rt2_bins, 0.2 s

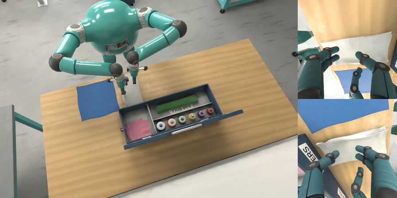R 487 -33 87, -2 6 -100, -97 23 4, 40, tips 0 -29 145, 12 28 147, -12 28 146. L 437 48 87, -4 -5 -100, 97 -24 -3, 40, tips 0 29 145, 12 -28 147, -12 -28 147. Base. Camera 1056 -19 1180, -38 10 -92, 29 96 -2

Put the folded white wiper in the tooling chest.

0 116 129 124 129 130 153 174 128 128 128 128 128 128 128 128 128 139 125 124 126 127 151 174 128 128 128 128 128 128 128 128 128 128 128 128
